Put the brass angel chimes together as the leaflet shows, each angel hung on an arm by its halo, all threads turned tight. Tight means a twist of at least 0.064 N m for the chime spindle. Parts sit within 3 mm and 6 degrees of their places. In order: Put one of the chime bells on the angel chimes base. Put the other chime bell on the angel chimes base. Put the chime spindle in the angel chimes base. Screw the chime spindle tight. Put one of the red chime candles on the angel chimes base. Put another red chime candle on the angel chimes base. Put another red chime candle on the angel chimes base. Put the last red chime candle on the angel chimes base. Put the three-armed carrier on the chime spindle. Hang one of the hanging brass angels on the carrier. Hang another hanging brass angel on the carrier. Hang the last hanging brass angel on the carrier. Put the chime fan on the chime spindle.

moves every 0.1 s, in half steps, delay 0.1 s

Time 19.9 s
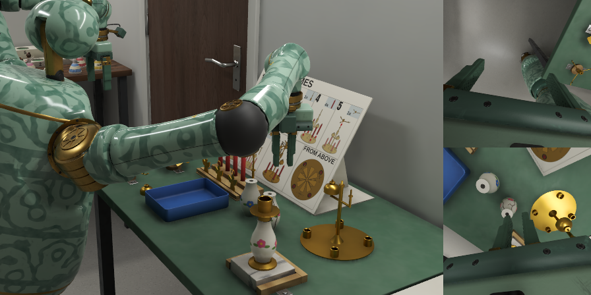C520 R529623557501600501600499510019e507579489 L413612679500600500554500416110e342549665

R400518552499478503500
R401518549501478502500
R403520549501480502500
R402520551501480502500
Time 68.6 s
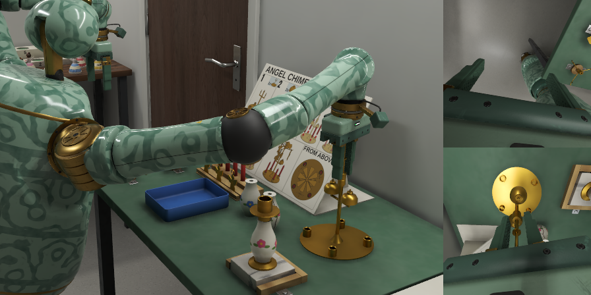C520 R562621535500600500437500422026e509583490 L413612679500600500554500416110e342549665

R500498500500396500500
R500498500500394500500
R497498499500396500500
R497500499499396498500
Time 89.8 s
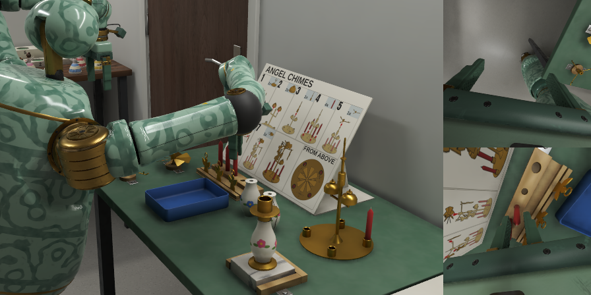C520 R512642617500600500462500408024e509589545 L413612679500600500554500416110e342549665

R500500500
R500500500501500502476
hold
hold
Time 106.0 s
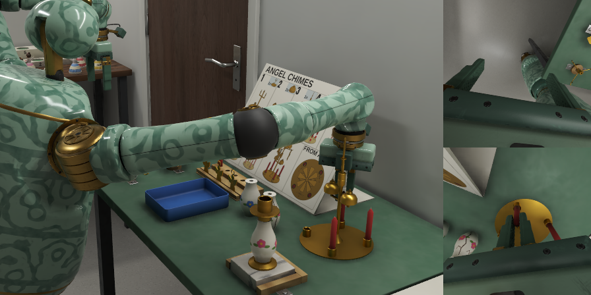C520 R568642550500600500593500462011e513586503 L413612679500600500554500416110e342549665

hold
hold
R500504500
hold
R500500500
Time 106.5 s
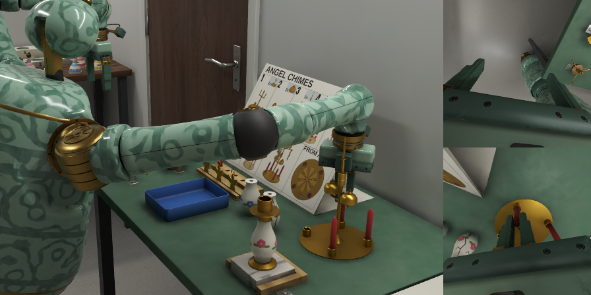C520 R568642550500600500593500462011e513586503 L413612679500600500554500416110e342549665

hold
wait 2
R499500498500500500510
R499500498500500500508
hold
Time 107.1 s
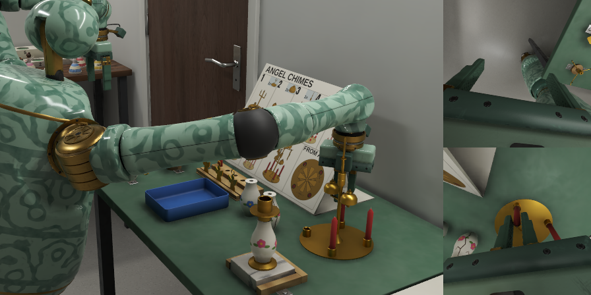C520 R568642550500600500593500462021e513586503 L413612679500600500554500416110e342549665

hold
R500496500
R498488501
R496476501500500500505
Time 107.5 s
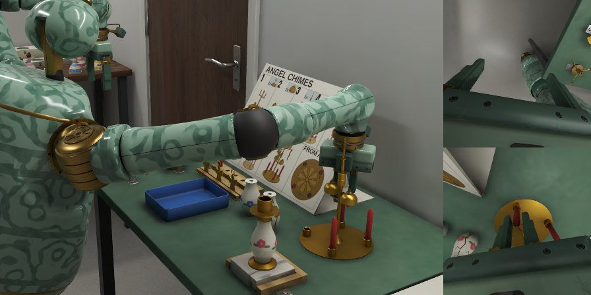C520 R568641550500600500593500462019e513586503 L413612679500600500554500416110e342549665

R486464514500504500500
R473458531500508500500
R456460555500510500500
R441466571500514500500
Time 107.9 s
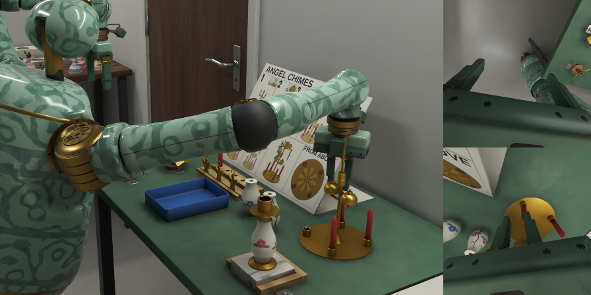C520 R564634555500600500591500459024e513583504 L413612679500600500554500416110e342549665

R432470582500514500500
R429476586501514502500
R429480586501516502500
R429484586500516500500
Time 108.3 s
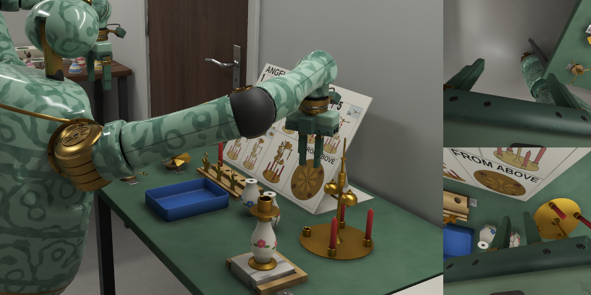C520 R550629573500600500586500449024e512579511 L413612679500600500554500416110e342549665

R429486586500514500500
R430488583501514502500
R429490586501514502500
R429492586500514500500
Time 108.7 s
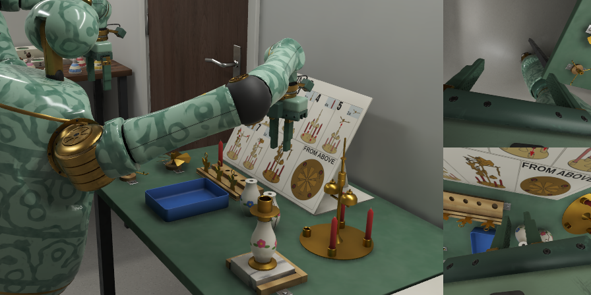C520 R535626592500600500579500439024e511577523 L413612679500600500554500416110e342549665

R429494586502516499500
R429496586502516499500
R429500586500514500500
R429504586500514500500
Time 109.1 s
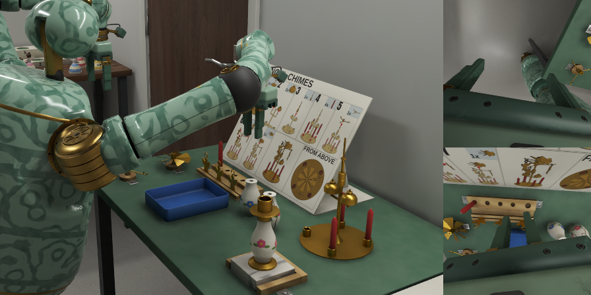C520 R520625611500600500572499430024e508576538 L413612679500600500554500416110e342549665

R434508580502514499500
R440512573503512501500
R452520560503510501500
R463524545502508499500
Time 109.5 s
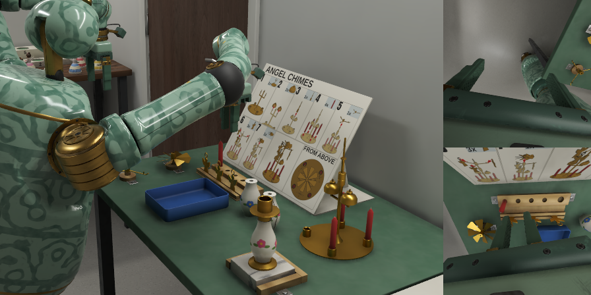C520 R505628629500600500564500423024e499578558 L413612679500600500554500416110e342549665

R478522527502506499500
R490520512500504500500
R497512503500502500500
R498504501
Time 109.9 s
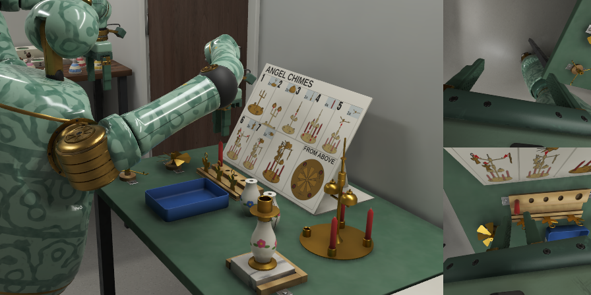C520 R502632634500600499561500421024e497581562 L413612679500600500554500416110e342549665

hold
hold
R499512498
R499528496
R499540496
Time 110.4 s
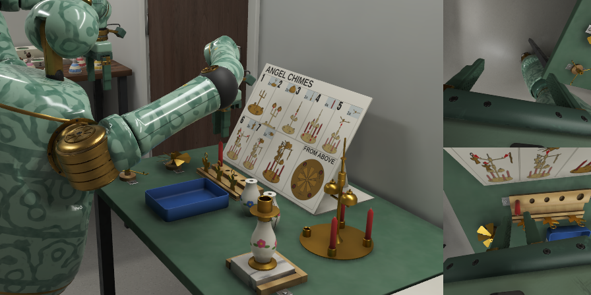C520 R502633634500600500561500421024e498582562 L413612679500600500554500416110e342549665

R499540498
R499530498
R500516500
R499506498
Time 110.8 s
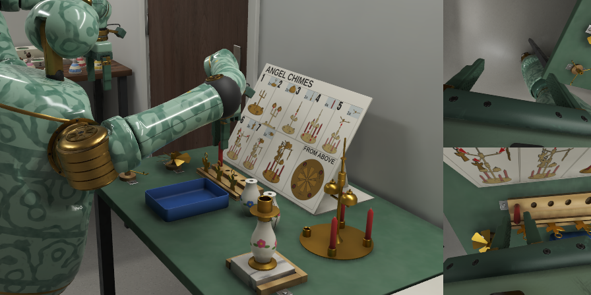C520 R502642633500600500561500421024e500587561 L413612679500600500554500416110e342549665

hold
hold
R500498500500500500476
hold
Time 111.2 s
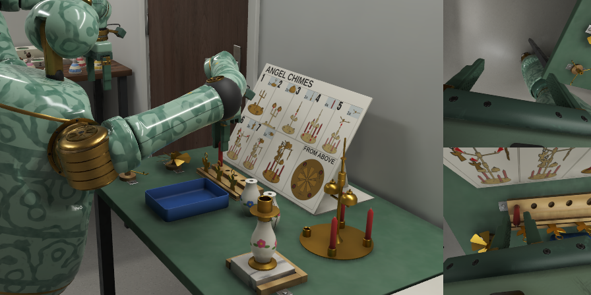C520 R502642633500600500561500421024e500587561 L413612679500600500554500416110e342549665

hold
hold
hold
hold
R499484498
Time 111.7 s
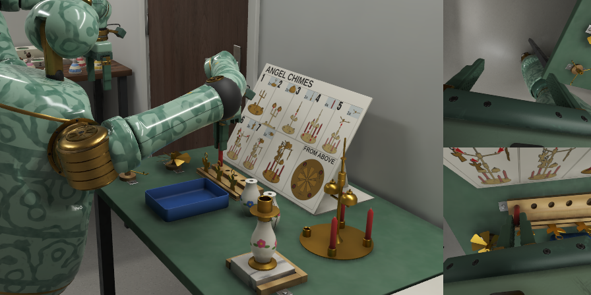C520 R502642633500600500561500421011e500587561 L413612679500600500554500416110e342549665

R500468496500502500500
R508456480500510500500
R520454461500520500500
R530456436500528500500
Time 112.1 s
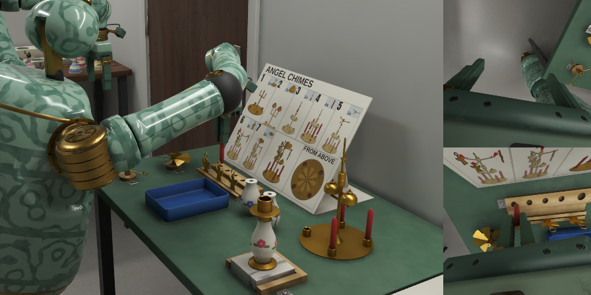C520 R503635630500600500557500418011e500583560 L413612679500600500554500416110e342549665

R538458418500534500500
R543462409500538500500
R546466406498538501500
R546470404498536501500
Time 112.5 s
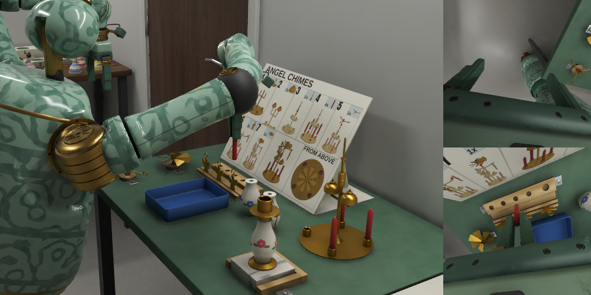C520 R513626611501600501531501405011e508577539 L413612679500600500554500416110e342549665

R547474402498538501500
R548476404498538501500
R548478404498538501500
R548480404498536501500
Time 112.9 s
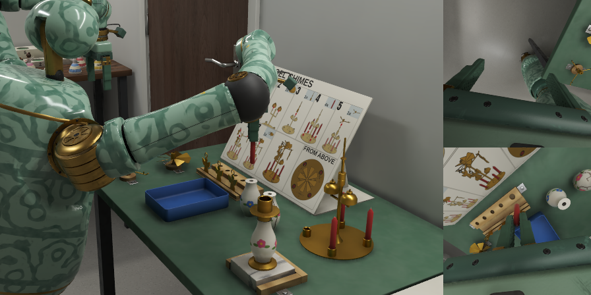C520 R523621590500600501503501400011e511575519 L413612679500600500554500416110e342549665

R547482402498538501500
R547484402498538501500
R548486404497536499500
R549490401497538499500
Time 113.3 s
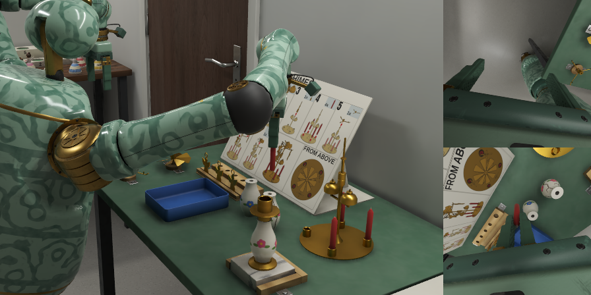C520 R532618571500600501479501402011e511575506 L413612679500600500554500416110e342549665

R549492401499538498500
R549498401500536500500
R546508404498536501500
R539528422498534501500
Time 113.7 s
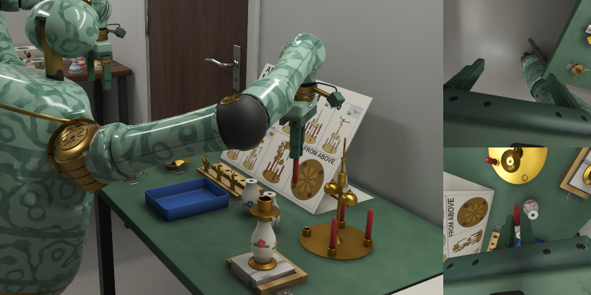C520 R542617550500600501453501412011e508577491 L413612679500600500554500416110e342549665

R528548443497528499500
R514556469499514498500
R505552490
R500538500500502500500
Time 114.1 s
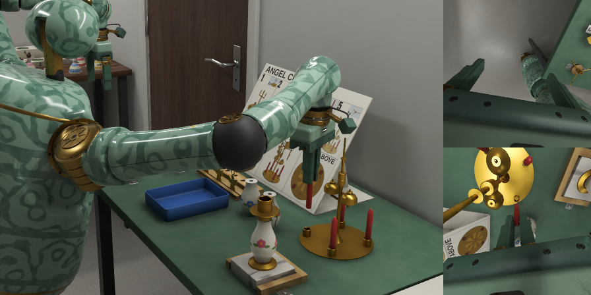C520 R547629540500600500440500420011e506585482 L413612679500600500554500416110e342549665

R500524500
R499512498500500500500
hold
hold
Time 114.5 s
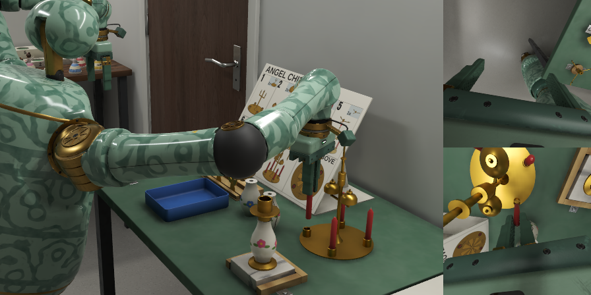C520 R547632540500600500439500421011e506586482 L413612679500600500554500416110e342549665

hold
R498502501
R499506503
R499508503
R499508503
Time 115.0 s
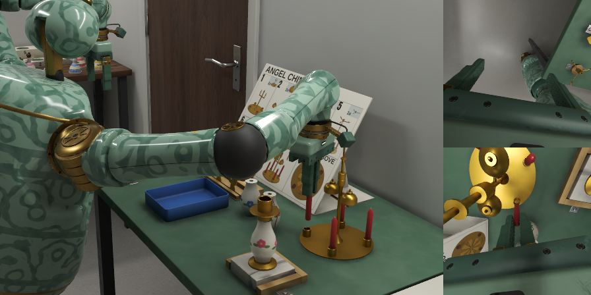C520 R547633541500600500439500420011e507587482 L413612679500600500554500416110e342549665

R498508501
R500510500
R499510498
R499510498
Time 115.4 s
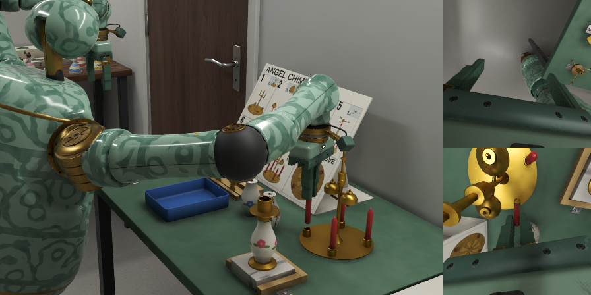C520 R547635541500600500439500420011e507588482 L413612679500600500554500416110e342549665

R500510500
R500510500
R500508500
R497510499
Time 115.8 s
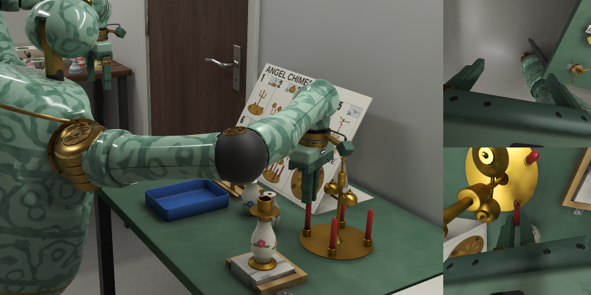C520 R548638541500600500439500420011e507589482 L413612679500600500554500416110e342549665

R497510499
R500510500
R500510500
R500510500
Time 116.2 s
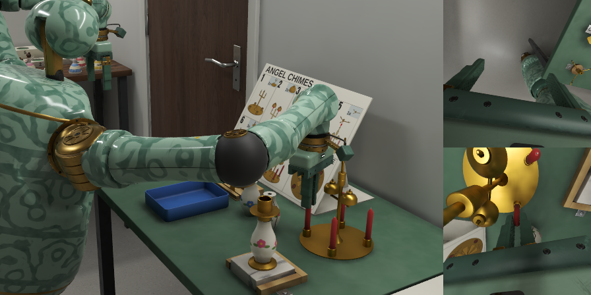C520 R547641541500600500439500421011e507590481 L413612679500600500554500416110e342549665

R499510498
R498510501
R498506501
hold
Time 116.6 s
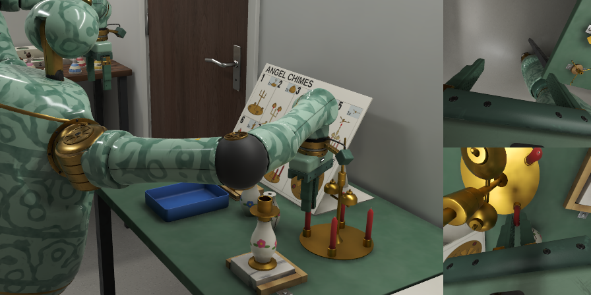C520 R547642541500600500439500421011e507591481 L413612679500600500554500416110e342549665

hold
R500500500500500500500
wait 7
R500500500500500500510
R500500500500500500508
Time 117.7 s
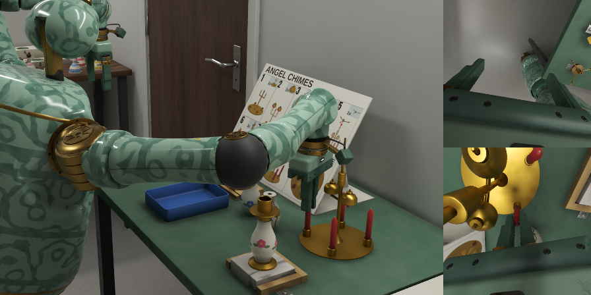C520 R547642541500600500439500420011e507591481 L413612679500600500554500416110e342549665

hold
hold
R497494499
R497484499
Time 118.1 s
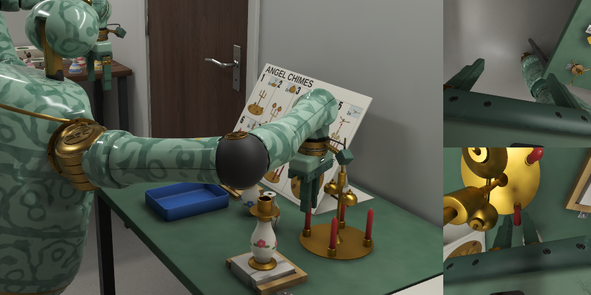C520 R547642541500600500439500420019e507591481 L413612679500600500554500416110e342549665

R494472502500500500507
R480466514
R459466528500502500500
R437472542500506500500
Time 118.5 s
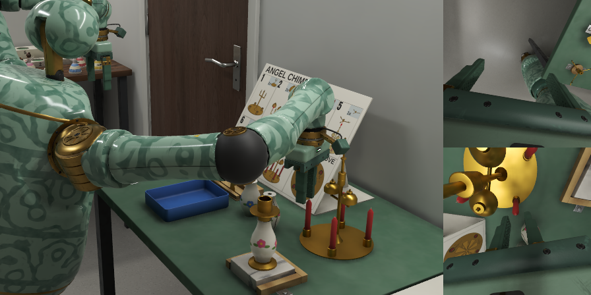C520 R544636543500600500439500421026e507589482 L413612679500600500554500416110e342549665

R424476554501506502500
R417482558501506502500
R415488559500506500500
R414490562500506500500
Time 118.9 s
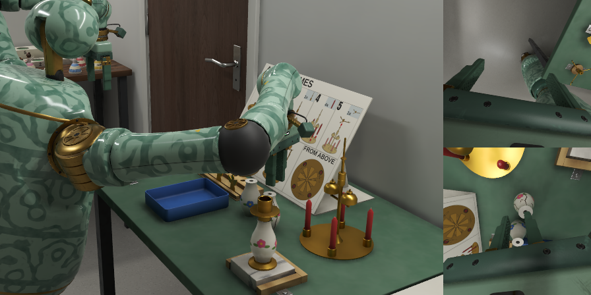C520 R526632556501600500435500424026e509586487 L413612679500600500554500416110e342549665

R414492562501506502500
R411494560501504502500
R413494560501504502500e513486557
R414496562501506502500
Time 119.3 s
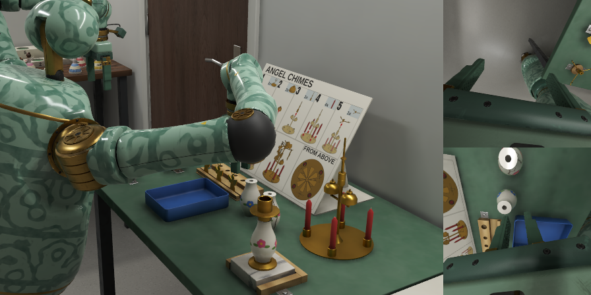C520 R508630570501600499432500426026e512584499 L413612679500600500554500416110e342549665

R414498562501506502500
R412500562501506502500
R412498562503506501500
R414500562503506501500
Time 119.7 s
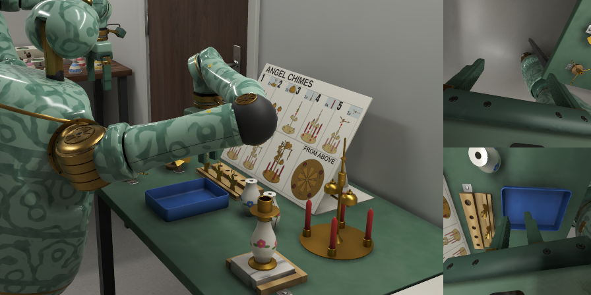C520 R489630583501600500429500430026e514583516 L413612679500600500554500416110e342549665

R414502562501506502500
R414504562501504502500
R412506562501504502500
R414506562501506502500
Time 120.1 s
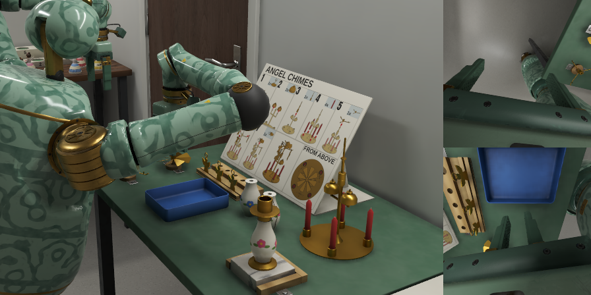C520 R471631596501600499426500433026e511583537 L413612679500600500554500416110e342549665

R414508562503506501500
R414512562503506501500
R416514561501506502500
R421518557501504502500
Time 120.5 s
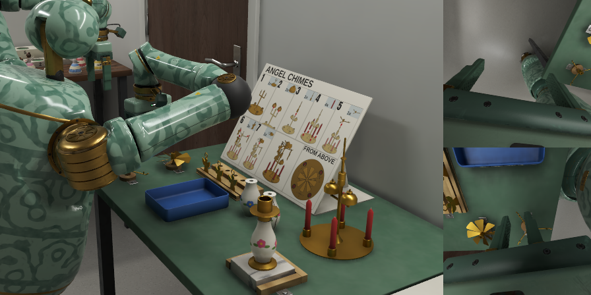C520 R453633610501600499423500436026e502584558 L413612679500600500554500416110e342549665

R429522550503504501500
R444524540503504501500
R460524530
R476522517503502501500
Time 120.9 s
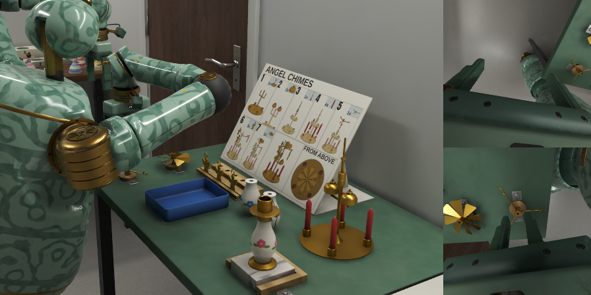C520 R441638618500600499422500438026e493587570 L413612679500600500554500416110e342549665

R488516509
R494508502
R498502501500500500500
hold
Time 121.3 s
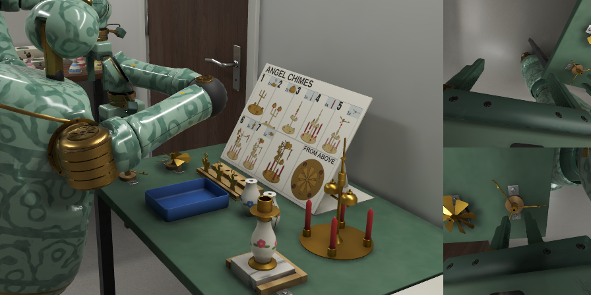C520 R439640620500600500421500439026e492589571 L413612679500600500554500416110e342549665

hold
R502508499
R504518499
R506530500
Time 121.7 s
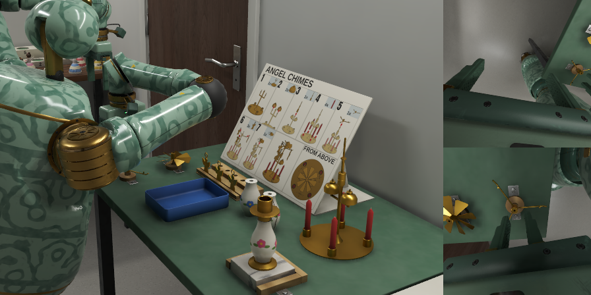C520 R440642620500600500421500439026e492589571 L413612679500600500554500416110e342549665

R507538502
R504536500
R502530499
R500518500
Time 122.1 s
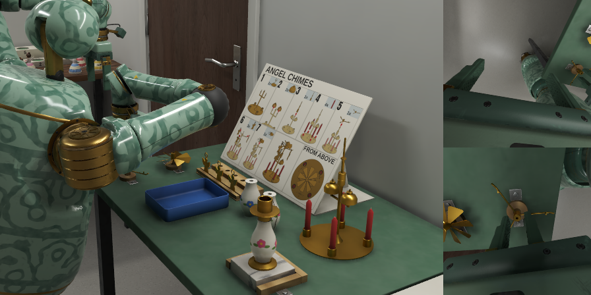C520 R441650620500600500421500439026e493595571 L413612679500600500554500416110e342549665

R498510501
hold
hold
R499498498500500500474
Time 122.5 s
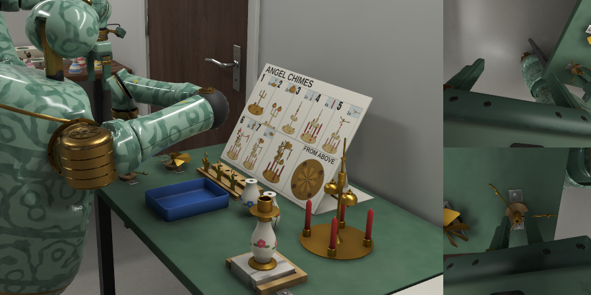C520 R441651620500600500421500439026e493596571 L413612679500600500554500416110e342549665

hold
hold
hold
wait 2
R500488500
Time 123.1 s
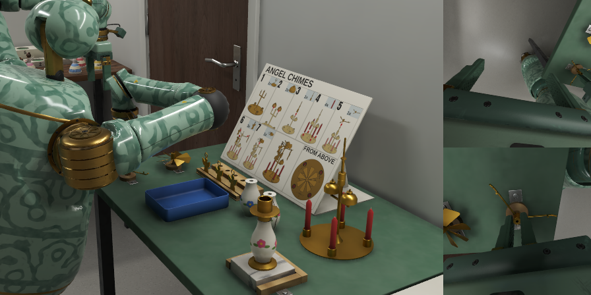C520 R441651620500600500421500439013e493596571 L413612679500600500554500416110e342549665

R500476500
R499462498
R503452497
R522446484
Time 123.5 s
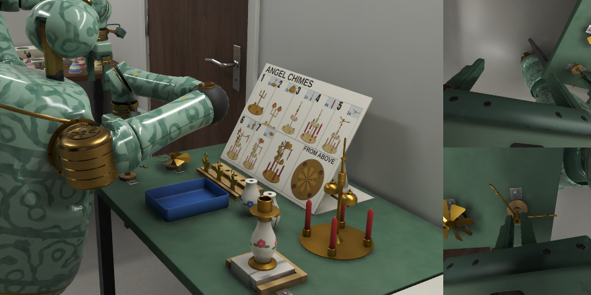C520 R441644620500600500421500439013e493591570 L413612679500600500554500416110e342549665

R544444469500502500500
R564448455
R576450446
R581454442
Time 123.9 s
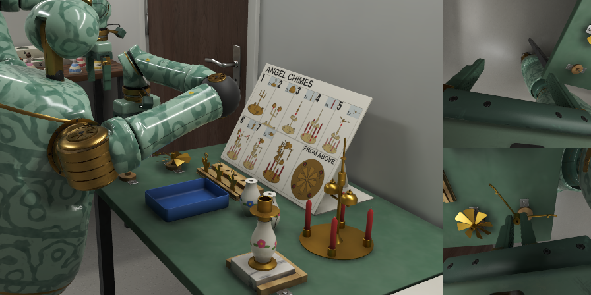C520 R454633611500600501420500439013e502584557 L413612679500600500554500416110e342549665

R583456442497502499500
R585458441
R585458441
R584460439
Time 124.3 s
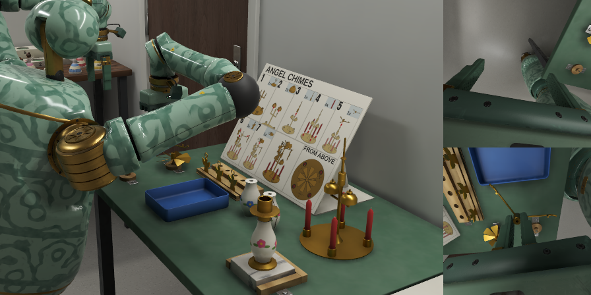C520 R470624600500600500420500440013e508580543 L413612679500600500554500416110e342549665

R585462441499502498500
R585462441
R587462440
R587462440498502501500
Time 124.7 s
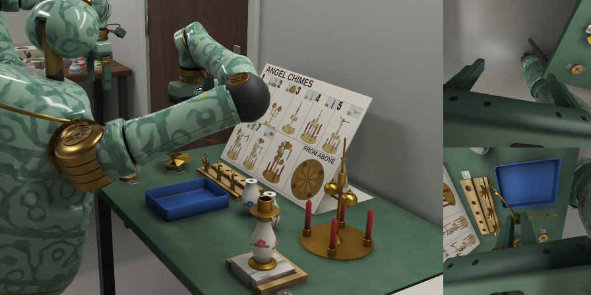C520 R490615586500600501420500441013e511575518 L413612679500600500554500416110e342549665

R587464440
R587464440499502498500
R589464440
R588466438499502498500
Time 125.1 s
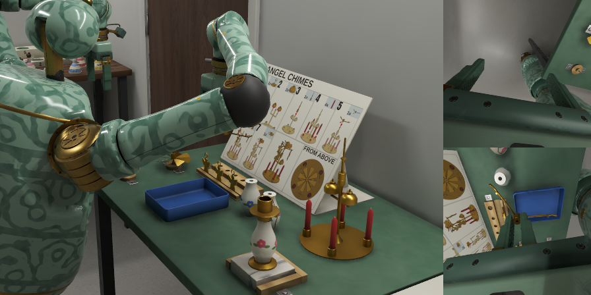C520 R506608574499600501419500442013e509573506 L413612679500600500554500416110e342549665

R587466440
R589466440
R589468440497502497500
R588468438
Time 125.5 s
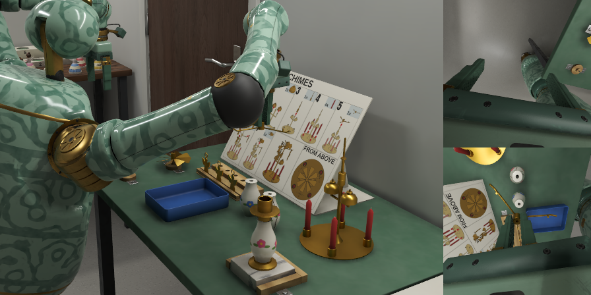C520 R527601560499600500418500442013e505569495 L413612679500600500554500416110e342549665

R590468437499502498500
R590470439499502498500
R587472440
R583474442499502498500
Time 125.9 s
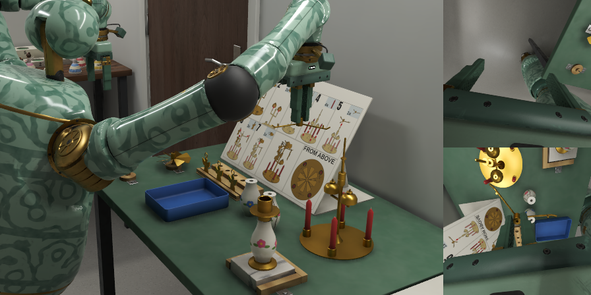C520 R546594546499600501418500443013e503565495 L413612679500600500554500416110e342549665

R576478446
R564484455497502497500
R551490466497502497500
R536496476
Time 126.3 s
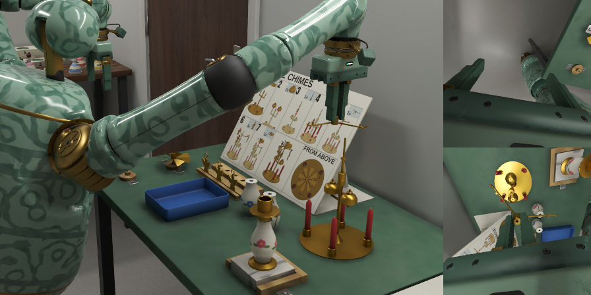C520 R560591537499600500417500444013e503562501 L413612679500600500554500416110e342549665

R522500485
R510502492
hold
hold
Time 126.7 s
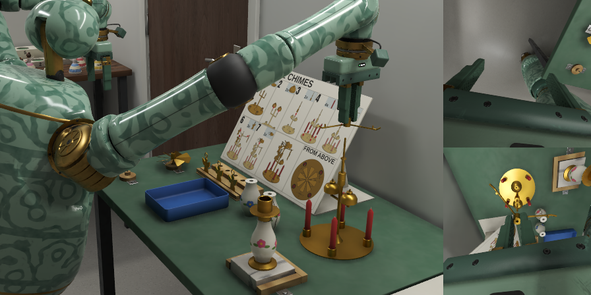C520 R563591535500600500417500444013e504563503 L413612679500600500554500416110e342549665

hold
R498500501
R496504501
R496508501
R498510501
